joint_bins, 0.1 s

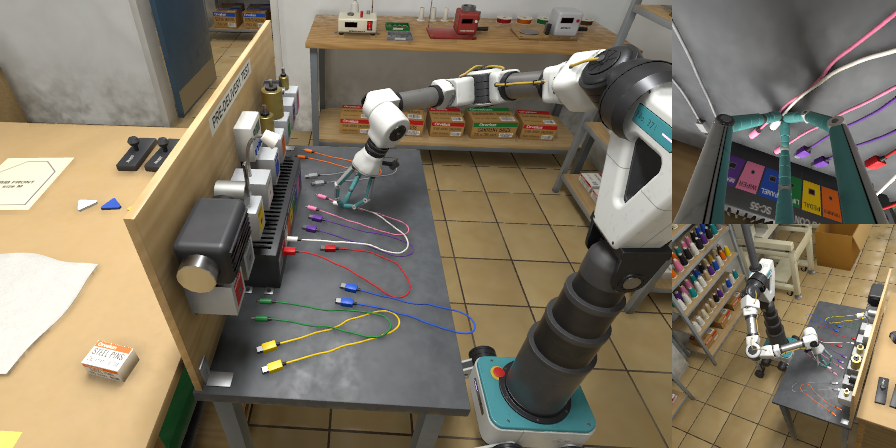R joints 43 61 -47 103 -128 78 136, 574 -329 14, 37 -8 -93, 20 98 -1, 3, tips 0 -11 198, 5 3 197, -5 5 198. Torso joints 350. Base. Camera 561 629 740, 3 -77 -64, -100 -4 1

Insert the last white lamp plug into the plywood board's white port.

129 128 128 128 128 129 128 0 128 128 128 128 128 128 128 128 128 128 128 128 128
